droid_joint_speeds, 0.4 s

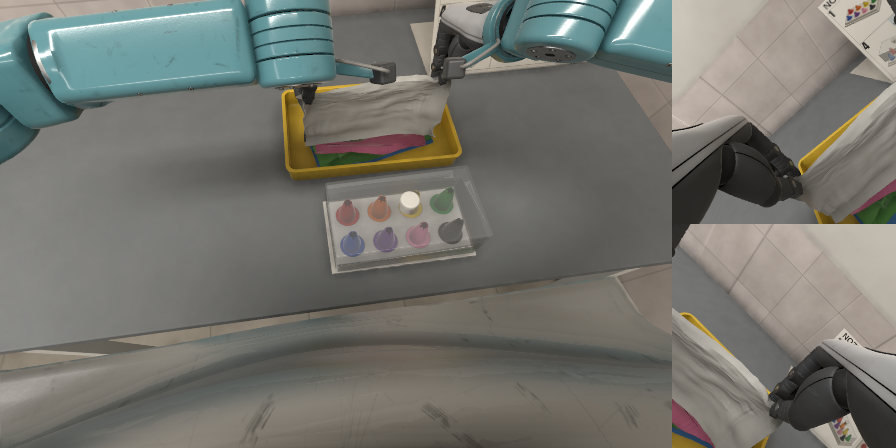R joints 76 61 -77 127 38 -72 68, 499 -229 191, 16 1 -99, 99 4 16, 0, tips 13 42 124, 21 50 126, 4 55 124. L joints 85 11 -87 105 34 -96 91, 496 -22 192, 15 0 -99, -99 -3 -15, 0, tips 16 -37 125, 22 -50 126, 4 -45 124. Torso joints 335. Base. Head -9 66. Camera 117 -9 548, 40 -6 -91, -15 -99 0

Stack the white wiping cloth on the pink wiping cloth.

[-0.02, 0.10, 0.02, 0.00, 0.05, 0.07, -0.05, 1.00, 0.000, 0.000, 0.000, 0.000, 0.000, 0.000, 0.000, 0.000, 0.000, -0.01, -0.11, 0.00, -0.11, -0.01, 0.01, -0.02, 1.00, 0.000, 0.000, 0.000, 0.000, 0.000, 0.000, 0.000, 0.000, 0.000, 0.000, 0.000, 0.000, 0.000, 0.00, 0.00]
